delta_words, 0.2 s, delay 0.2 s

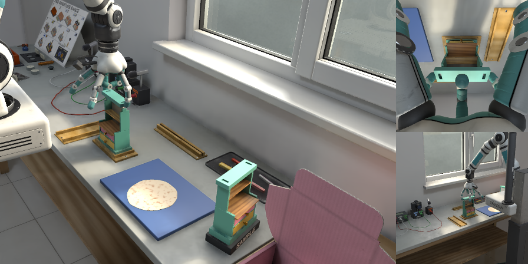R -243 497 1129, 0 100 0, 26 0 97, 126, tips 0 -122 125, 110 -35 131, 43 55 148, 13 -17 94, -65 -23 148. Base. Camera 1461, 3 47 88, 100 -7 0

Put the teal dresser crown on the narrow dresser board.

R down 4 near 1 tipaway 0 close 15t500500499i502499499m491491500r500500500l511505500 B500500500
